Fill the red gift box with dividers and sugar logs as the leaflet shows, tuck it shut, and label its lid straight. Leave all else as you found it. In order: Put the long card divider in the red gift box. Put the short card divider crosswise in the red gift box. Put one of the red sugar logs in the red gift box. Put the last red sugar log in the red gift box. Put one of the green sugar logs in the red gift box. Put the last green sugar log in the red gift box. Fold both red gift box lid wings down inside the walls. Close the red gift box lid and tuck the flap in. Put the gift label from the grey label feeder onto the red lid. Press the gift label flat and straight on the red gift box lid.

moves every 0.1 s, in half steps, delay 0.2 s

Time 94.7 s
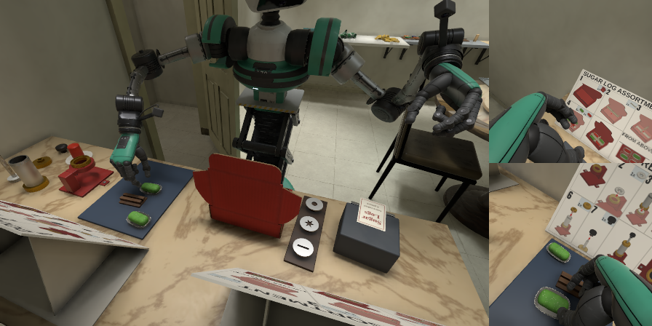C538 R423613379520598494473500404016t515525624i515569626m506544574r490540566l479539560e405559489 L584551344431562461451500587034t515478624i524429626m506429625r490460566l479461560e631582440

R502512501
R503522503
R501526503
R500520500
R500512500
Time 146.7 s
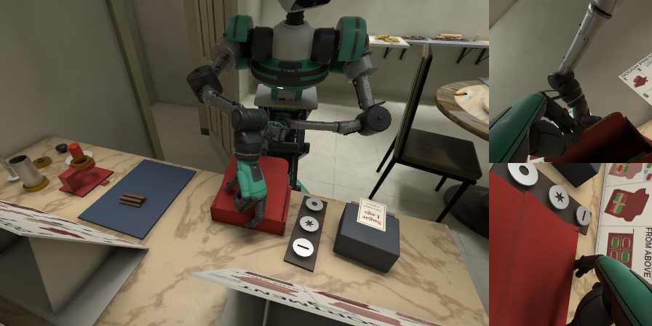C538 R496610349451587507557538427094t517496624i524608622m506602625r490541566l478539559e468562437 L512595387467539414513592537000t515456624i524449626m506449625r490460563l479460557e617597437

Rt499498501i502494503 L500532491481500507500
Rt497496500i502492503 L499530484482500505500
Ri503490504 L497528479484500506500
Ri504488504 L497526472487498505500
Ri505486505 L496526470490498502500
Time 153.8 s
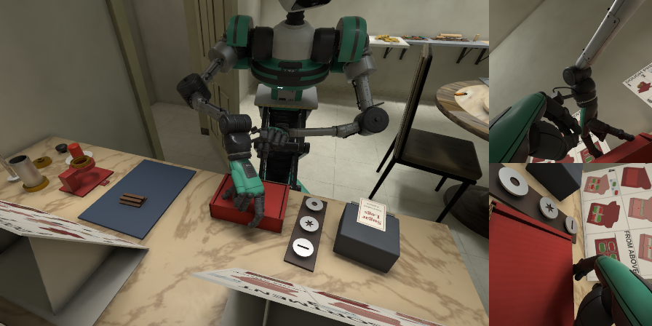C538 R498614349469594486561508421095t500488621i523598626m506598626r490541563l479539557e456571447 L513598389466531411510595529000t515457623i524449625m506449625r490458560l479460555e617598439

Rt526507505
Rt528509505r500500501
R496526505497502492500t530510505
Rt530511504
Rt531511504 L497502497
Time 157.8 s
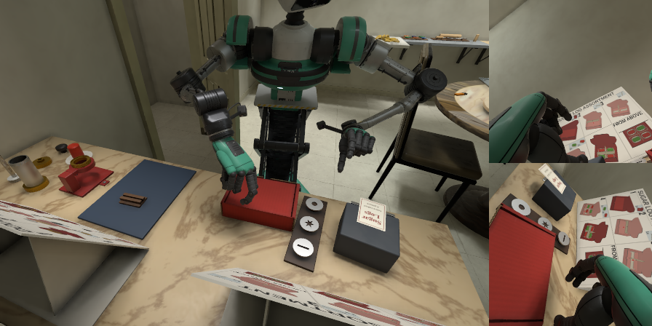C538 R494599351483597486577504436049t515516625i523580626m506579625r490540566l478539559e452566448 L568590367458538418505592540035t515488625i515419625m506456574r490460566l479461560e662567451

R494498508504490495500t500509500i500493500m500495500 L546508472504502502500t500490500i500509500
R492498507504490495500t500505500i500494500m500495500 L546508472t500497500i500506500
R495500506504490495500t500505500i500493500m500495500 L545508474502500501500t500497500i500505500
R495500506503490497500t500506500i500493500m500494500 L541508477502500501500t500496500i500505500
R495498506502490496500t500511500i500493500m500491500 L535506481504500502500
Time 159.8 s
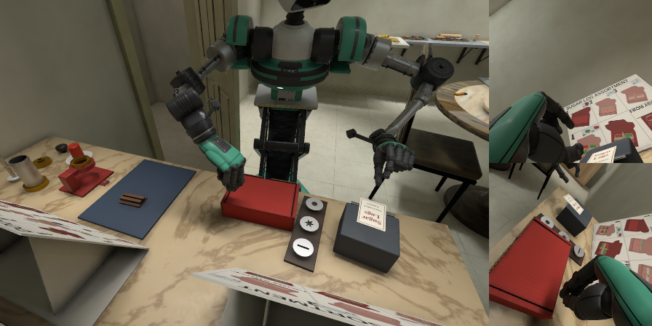C538 R490599356495599491591501458000t515545624i524551626m505552624r490540563l479540556e452566447 L585594357456541420504590544014t515473624i515434625m507456575r490460566l478461559e667561455

Rr500501498l500501498
Rl500501499
hold
Rl500500501
Rr499500501 L499502502
Rm501499500l500499501 L501514503
L500530504499500502500t500498500
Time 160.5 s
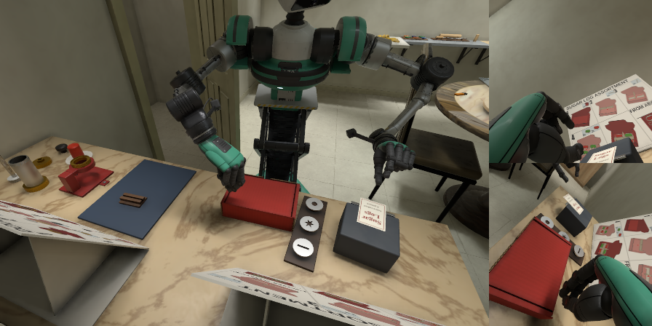C538 R490599356495599491591501458000t514544624i524551625m505553624r490541560l479541554e452566447 L585594357456541420504590544014t515473624i515434625m507456575r490460566l478461559e667561455

L499548506t500499500
Rt501504499i499497499 L498558505
L494550495
L488536483500498500500
L484520473
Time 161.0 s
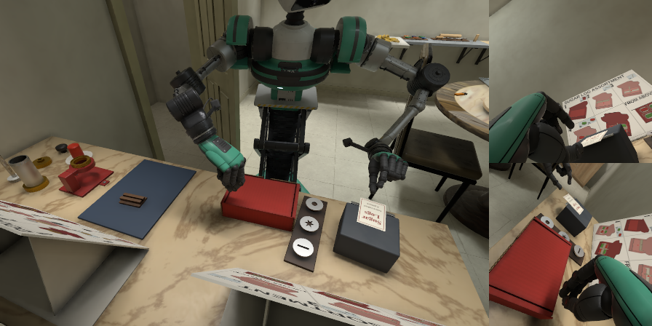C538 R490599356495599491591501458000t515544624i524551625m507553625r490541561l478540555e452566447 L585606358456540420504590543013t515472624i515434625m507456575r490460566l478461559e664567453

L485508471
Rt500503499i499498499 L488500477e486506483
L491498485
hold
hold
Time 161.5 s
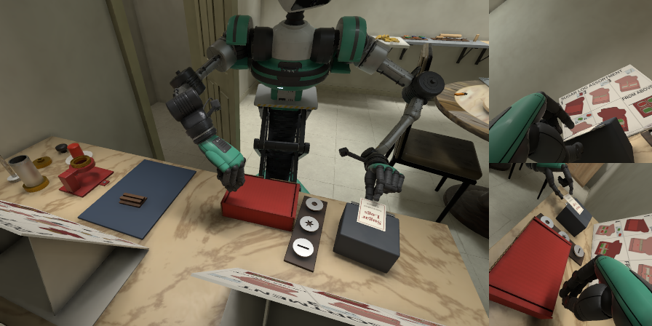C538 R490599356495599491591501458000t515544624i524551625m507553625r490541561l478540555e452566447 L581609352456540419503590543013t515472624i515434625m507456575r490460566l478461559e660571449

hold
L500500500t500496500i500502500
Lt500495500i500504500
Lt500495500
Lt500495500i500504500
Lt500495500i500504500
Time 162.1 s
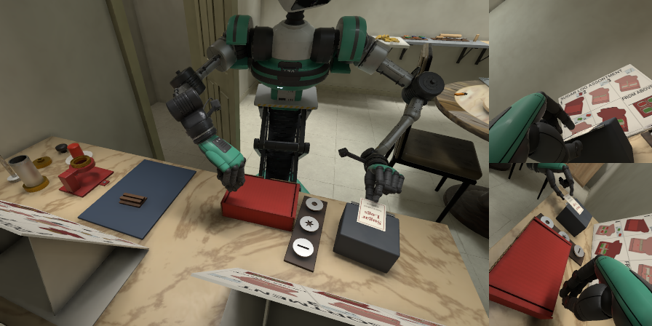C538 R490599356495599491591501458000t515544624i524551625m507553625r490541561l478540555e452566447 L581609351457540420503590543007t515468624i515437625m507456575r490460566l478461559e659571449

Lt500495500i501504500
Lt500495500i501504500
Lt500495500i501504500
Lt500495500i500504500
Li500504500
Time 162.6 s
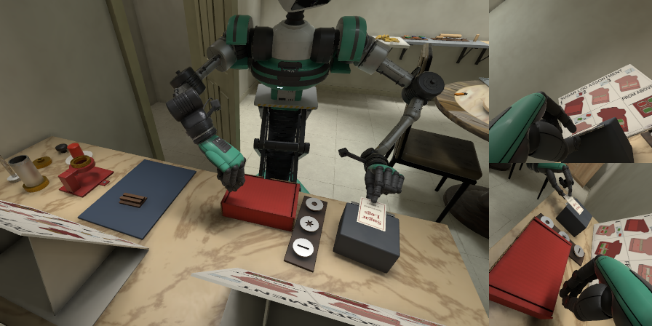C538 R490599356495599491591501458000t515544624i524551625m507553625r490541561l478540555e452566447 L581609351457540420503590543000t515461625i516443625m507456575r490460566l478461559e659571449

Li500505500
Lt500496498i500504498m500500499
Lt501490496i502508496m500500497r500500498l501500498
Lt501485494i502512494r500500497
Li502513495m500500497r500500497l501500497
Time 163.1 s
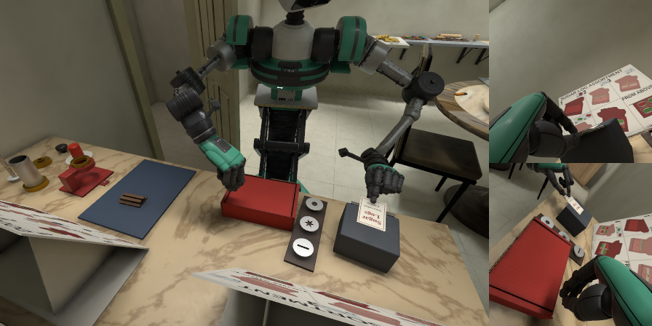C538 R490599356495599491591501458000t515544624i524551625m507553625r490541561l478540555e452566447 L581609351457540419503590543000t515457624i516445625m507456573r490460565l479461559e659571449

Lm500500497r500500497
L503498503m500500497r500500497l501500497
L504494506t502488495m500500497r500500497
L507490510m500500497r500500497l500500498
L509486515m500500497r500499497l500500498
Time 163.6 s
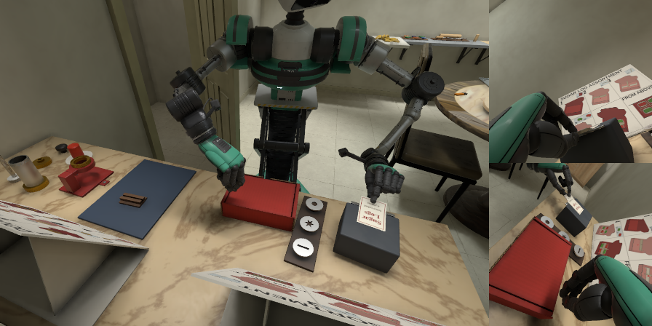C538 R490599356495600491591501458000t515544624i524551625m507553625r490541561l478540555e452566447 L581608351456540420503590543000t515456624i516446625m507456569r490460560l479461555e659571449

Rt500502499i500498500 L508480517
L507476514m500500497r500499498l500499498
L505464513
Rt500503499 L507454514
Ri499498499 L507446514m500499498r499499499l500499499
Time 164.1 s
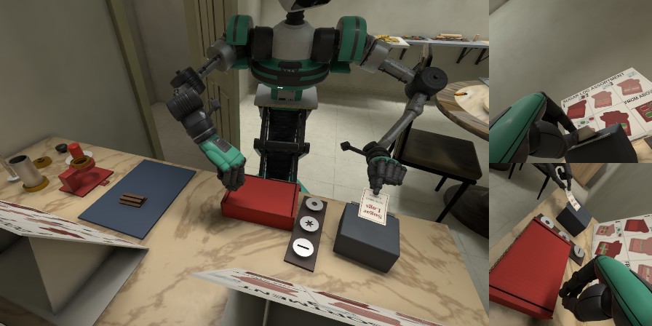C538 R490599356495600491591501458000t515543624i524551626m507553625r490541561l478540555e452566447 L583603355457541419503590544000t515456623i516446625m507456564r490459557l479460552e663567452

L507448514
Ri499498499 L504462511500502500500
L502476505r500498499l500499500
L501488503
hold
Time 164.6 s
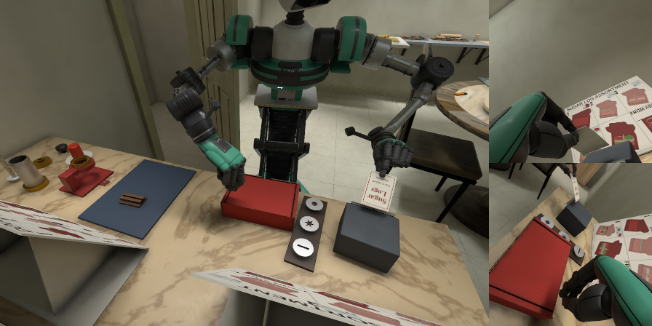C538 R490599356495599491591501458000t515544624i524551625m507553625r490541561l478540555e452566447 L585592358456541420504590544000t515456623i516446625m507455562r490458556l478459551e667560455

L500498500
hold
hold
L497500501
L485500504500498500500
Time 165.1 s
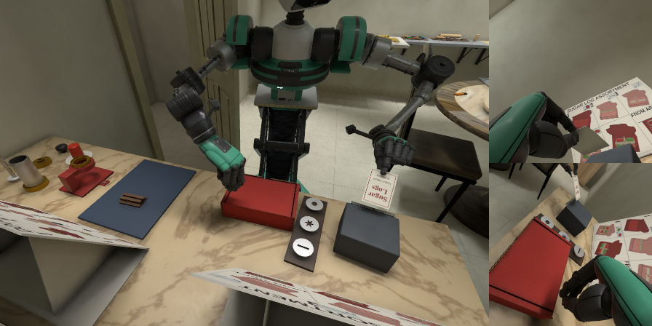C538 R490599356495599491591501458000t515544624i524551625m507553625r490541561l478540555e452566447 L585591358456540420504590543000t515456623i516446625m507455562r490457556l478458551e667560455

L465500508503496499500
L435500512504494500500
L409502516505492498500e464544459
L394504520506490496500e450554451
L389502522506490496500e438560448
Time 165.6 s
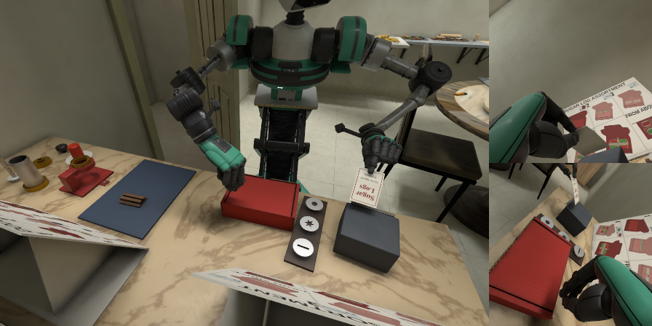C538 R490599356495599491591501458000t515544624i524551625m507553625r490541561l478540555e452566447 L572591360460543419502589546000t515456623i516446625m507455562r490457556l478458551e663566450

L387502521508490497500e425562448
L387502521507490499500e413562449
L387502521505490498500e403558453
L389504522506490496500e393554460
L389502522508490497500e388546466
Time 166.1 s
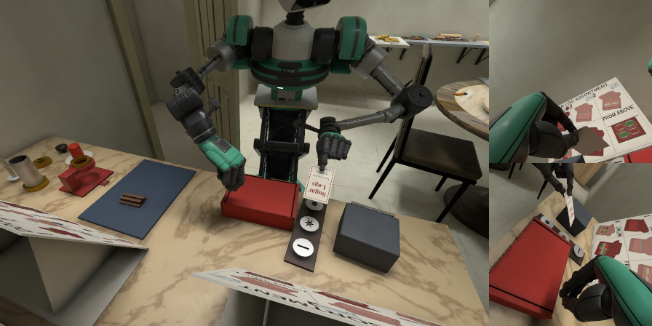C538 R490599356495599491591501458000t515544624i524551625m507553625r490541561l478540555e452566447 L543592366468548418500586551000t515456623i516446625m507455562r490457556l478458551e642582437

L396506521507490499500e388540475
L411514517505492498500e404530485
L430522514t502490496i503514494
R500498500 L451528511
L470534508500500500500
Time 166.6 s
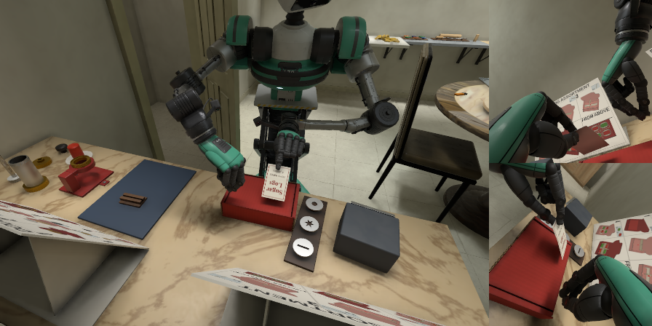C538 R490599356495600491591501458000t515544624i524551625m507553625r490541561l478540555e452566447 L518595370476553418498584555000t515456623i517446625m507455562r490457556l478458551e615592431

L486536507
L496534509
L500532509
L503528508
L502520505
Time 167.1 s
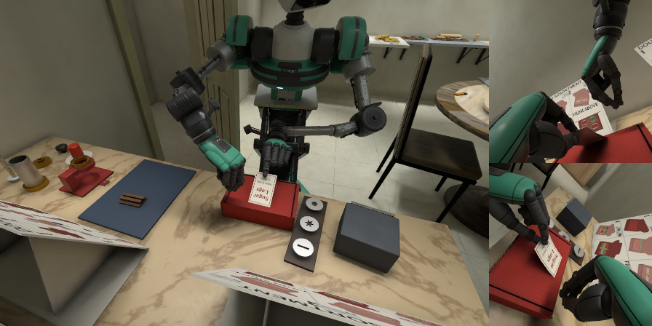C538 R490599356495599491591501458000t515544624i524551625m507553625r490541561l478540555e452566447 L514604373476552418498584555000t516456624i518446625m507455562r490457556l478458551e611595434

L501512503e501498498
hold
hold
hold
hold
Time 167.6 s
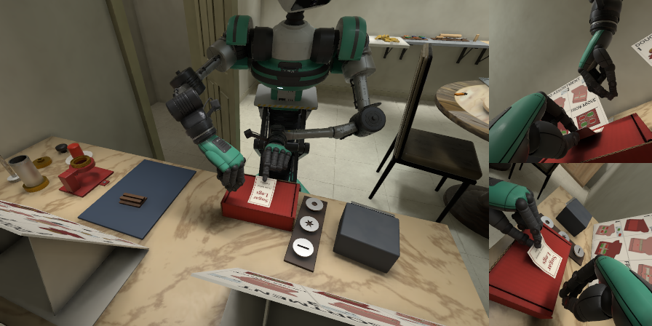C538 R490599356495599491591501458000t515544624i524551625m507553625r490541561l478540555e452566447 L514607373476552418498584555000t516456624i518446625m507455562r490457556l478458551e611596434

Rt501504499i499497499
R507502499 L499498502500498500500
R521506498e503498499 L497500501500496500500
R538510500t500503499 L495500502500494500500
R549512498500502500500 L495500502500492500500
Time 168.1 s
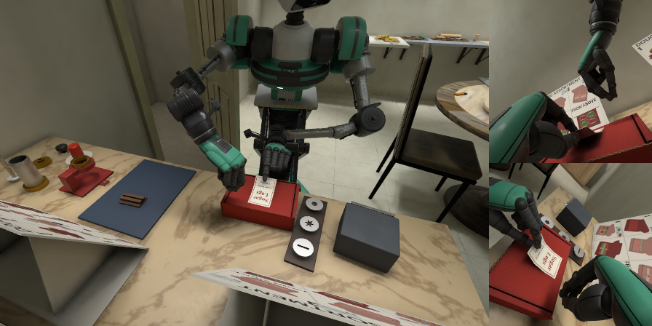C538 R492599356495600491591501458000t515544624i524551626m507553625r490541561l478540555e452566447 L514607373477553418497584555000t516456624i518446625m507455562r490457556l478458551e610596434

R556516497
R558516498498502499500
R554520498i499498499
R540522499
R527524499 Lt502489496
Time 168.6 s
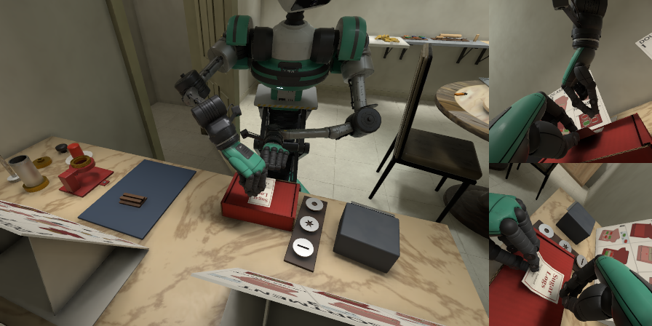C538 R506604355495599491590501456000t515544624i524551625m507553625r490541561l478540555e457568445 L513607373480552417495584554000t516456624i518446625m507455562r490457556l478458551e608597435

R514522498
R507520499
R502516501
R501510503
R499504502
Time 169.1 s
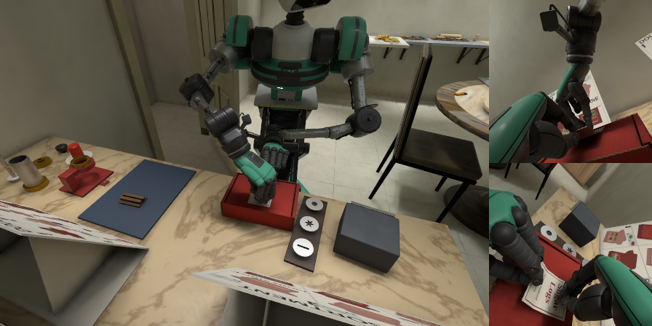C538 R510609355495599491590501456000t515544624i524551625m507553625r490541561l478540555e460570444 L513607374479553417495584554000t516456624i518446625m507455562r490457556l478458551e608597435

hold
hold
R500502500
R500508500
R500514500
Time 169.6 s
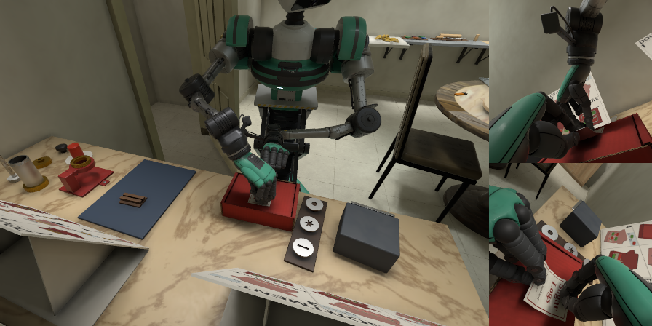C538 R510610355495599491590500456000t515544624i524551625m507553625r490541561l478540555e459571445 L513607374479552417495584554000t516456624i518446625m507455562r490457556l478458551e608597435

R498518499t500503499i500498500
R497520501t501509497i499496499m499496499
R497522501t503524489i497489495m499489494
R497524501t506537479i495483491m498484490r500501498l500501499
Rt507537478i495483491m498484490l500501498
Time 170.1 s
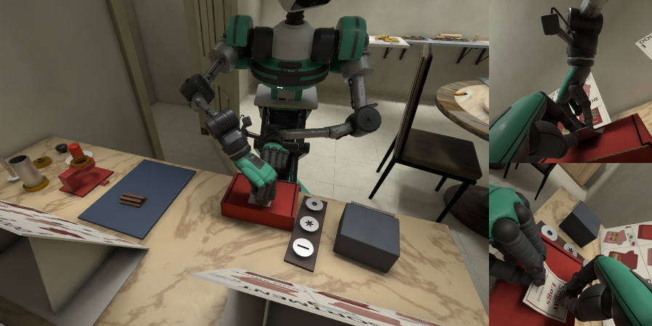C538 R510610355496599490590499456000t514544624i523548625m506551624r490541561l478540555e460571445 L513607374479552417495584554000t516457624i518446625m507455562r490457556l478458551e608597435

Rr500501497 Lt503489496
Rl500501498
Rt506534479r500501498l500501498
R493524501r500501498
Rt506533480i495485492
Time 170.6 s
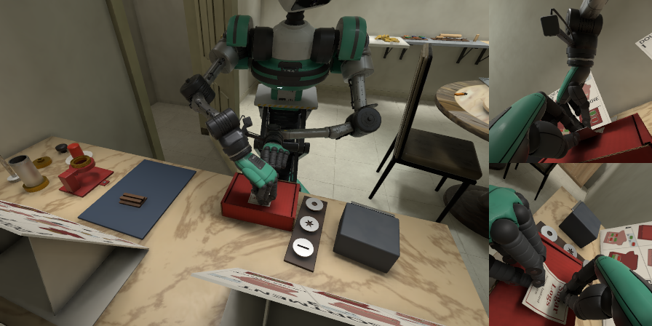C538 R511610355496599490590499456000t514547623i523547624m507551624r490542557l478542552e460571444 L513607374479552417495584554000t517457624i518446625m507455562r490457556l478458551e608597435

R493526501m498485490 Lt502491497i500510496
Rm498485491 Lt501497499i500503499
R492526503503500503500 Lt500501500i500499500
Rt506533480m498484490 Lt500501500i501499500
Rm498485490 Lt500502500i500498500
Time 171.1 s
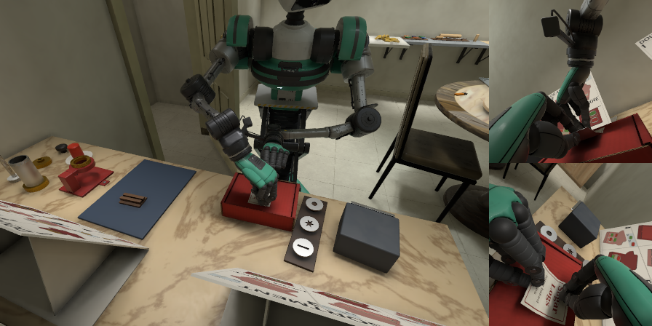C538 R511610355496599490590499456000t514548623i524546624m506551624r490543556l478542551e460571444 L513607374479552417495584554000t517458624i518446625m507455562r490457556l478458551e608597435

Rt506532481m498485491 Lt500502500i500497500
Rt505531482i495487493m498485491 Lt500507500i500495500m500501502r500501501l500501501
Rm498485491 Lt499508500i499497500m500501506r500501502l500500503
Rt505530482 Lt499508500i498498501r500502506l500501504
R492526503t506532481i495486493 Lt499506500i498499501m500500506r500501504l501503504
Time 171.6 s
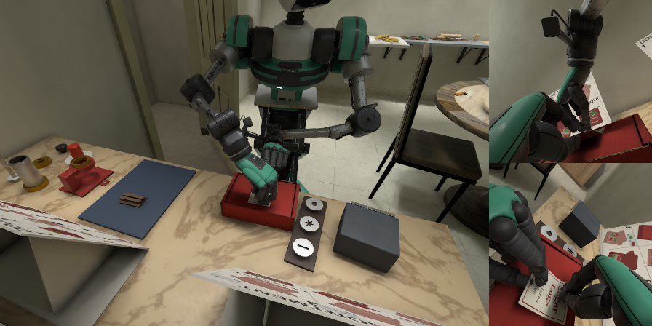C538 R511610355496599490590499456000t514548623i523547624m506551624r490543556l478542551e460571444 L513607374479552417495584554002t516465624i518441625m507456565r490458557l478459552e608597435

Rt506533480i495485492m499484490 Li499499500m500501506r500501507l501502505
L498498504r500501505
Rt506530482i495486493m499485491 L500496509t500500499m499500502r500501503
Ri495487493 L502494519t500499500m499500502r500500502l501500501
Rt505529482 L504492526
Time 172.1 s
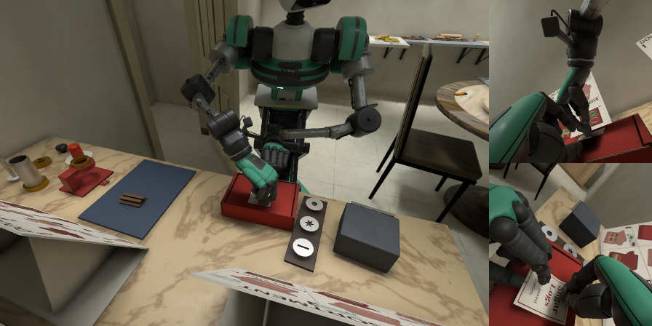C538 R511610355496599490590499456000t514549622i523546624m506551624r490543556l478542551e460571444 L514607374480552417495584554008t515471624i516440625m507457573r490460565l478461558e608597435

Rt505527484i496489494m499486492 L505490528503500499500t500494499i500505499m501500500r500499500
Rt505528483m498486491 L504488524503502497500t501489497i501509497m500500497r500500497l500500498
Rt506531480i495487493m499484490 L502488510510506493500t501485496i502513496
L499494488517512488500t501492498i501506498m500500497r500500497l501500497
R495526498 L496494476522516486500t499505502i499494503m500500503r500500502l500500502
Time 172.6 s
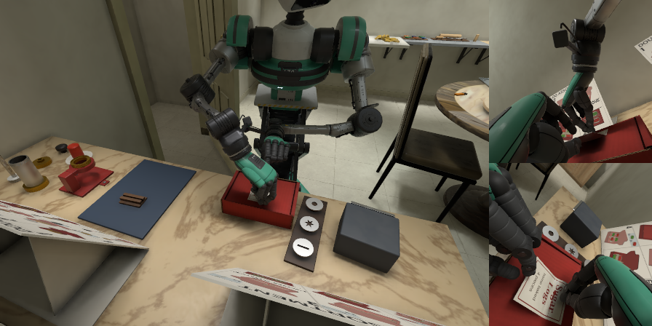C538 R511610356496599490590500456000t514550622i522545623m506552624r490543556l478542551e460571445 L515604380479555419498582557000t516461622i517448623m506457572r490460564l479461557e610597436

R494528499 L493494473525518483500t499502502i499497503r500500503e518472475
L490498469525518483500t499500502i499499502e512468473
L490502465525518485500t500496500i500505500
L488508459524516487500t500495500
L489510457521514488500t501496499i501504499
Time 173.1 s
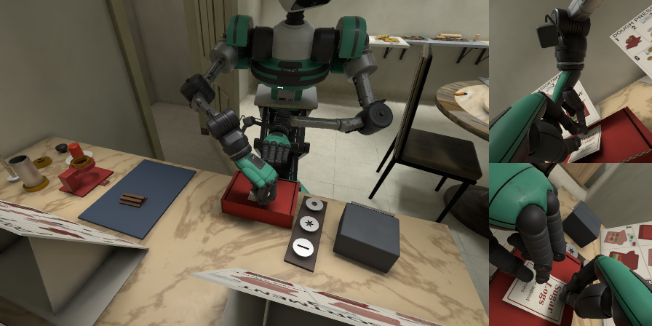C538 R511610355496599490590500456000t514551622i523544623m506552624r490543556l478542551e460571445 L513604374478574436519568571000t515461625i516446626m506457575r490460566l479461559e614590430

L492516465515510491500t501491497i502510496m500500498r500500498l500500499
L495522478509506495500t501491497i502509497m500500497r500500497l501500497
L497526488503502497500t500495499i500505499m500500497
L497526492m500500497r500500497l501500497
L498524495m500500497l500499498
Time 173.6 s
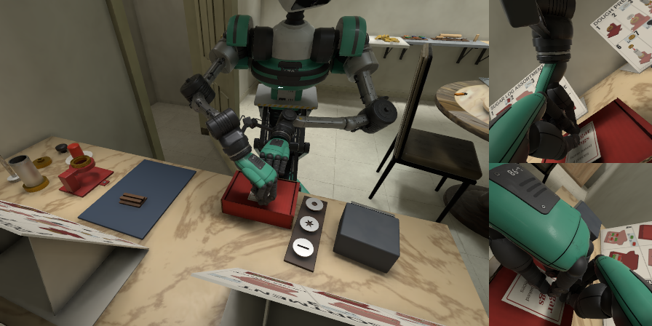C538 R511610355496599490590500456000t514551622i523544623m506552624r490543556l478542551e460571445 L511609367480582446529557577000t515459624i517448626m506457572r490460563l479461557e613587427

L500520496i501505498m500500497r500499498
L500520496t501493497i502510497
Lt502489495i503515494m500499498r500499498l500499499
Lm500500497r499500497l500499498
R494530499 Lt502491495m500500497r499500497
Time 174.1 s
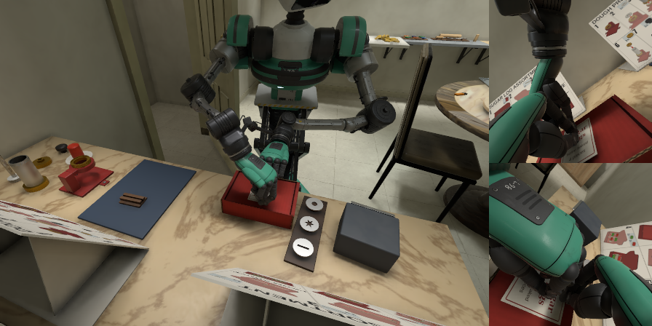C538 R511610355496599490590500456000t514551622i523544623m506552624r490543556l478542551e460571445 L511610367479582446529558576000t514456623i517447626m506456568r490459560l479460555e613588428

Lt501500499i500507498m500500497r500499497l500499498
Lt500502500i499504499m500499498
Lt500500499i500506498m500500501r500499501l501500501
Lt501495497i502512495m500500502
L500512496t501493496i503515494m500499500r499500500l500501500
Li502513495m500499498l500500499
